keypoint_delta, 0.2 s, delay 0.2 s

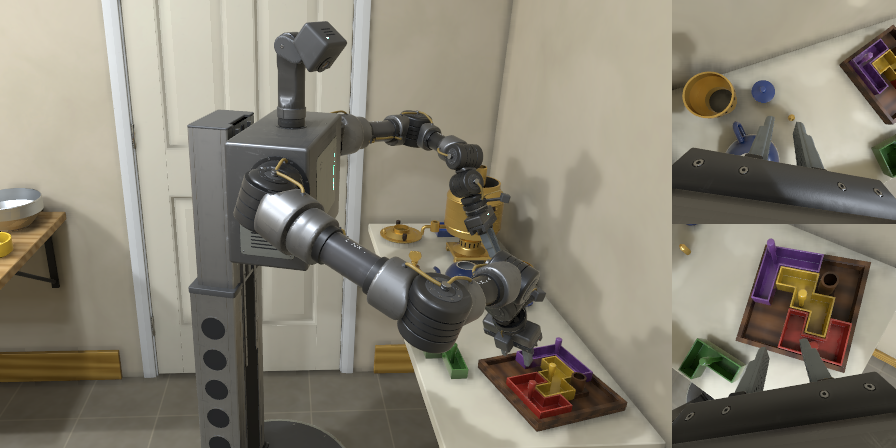R 421 745 1093, 33 88 34, 72 0 -69, 44. L 473 690 1524, 43 87 -25, -50 0 -87, 28. Base. Camera 861, 1 38 93, 100 -3 0

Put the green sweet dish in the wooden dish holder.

R437502555468496509487497536 L500500500 B500500500
